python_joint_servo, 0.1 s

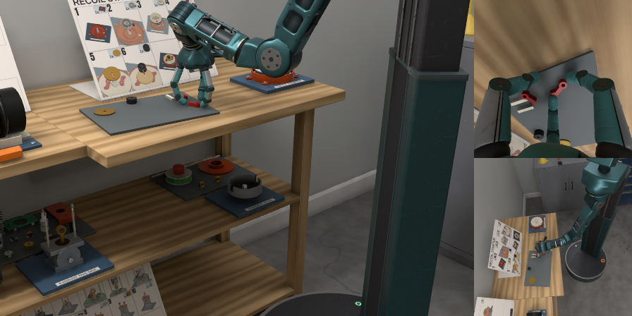R joints 28 19 92 -41 -101 -109, 406 -257 24, 0 0 -100, 36 93 0, 50, tips 0 -33 152, 29 17 153, -29 17 152. Torso joints 722. Base. Camera 351 1373 555, -3 -92 -40, -100 3 2
arm.servo_j([0.495, 0.326, 1.611, -0.711, -1.770, -1.899])
arm.gripper.move(0.050)
arm.move_thumb(0.000, -0.033, 0.152)
arm.move_index(0.029, 0.017, 0.153)
arm.move_middle(-0.029, 0.017, 0.152)
torso.move(0.722)
base.move(0.000, 0.000, 0.000)

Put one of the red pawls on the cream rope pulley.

arm.servo_j([0.495, 0.326, 1.612, -0.712, -1.770, -1.899])
arm.gripper.move(0.044)
arm.move_thumb(0.000, -0.034, 0.153)
arm.move_index(0.025, 0.015, 0.154)
arm.move_middle(-0.025, 0.015, 0.153)
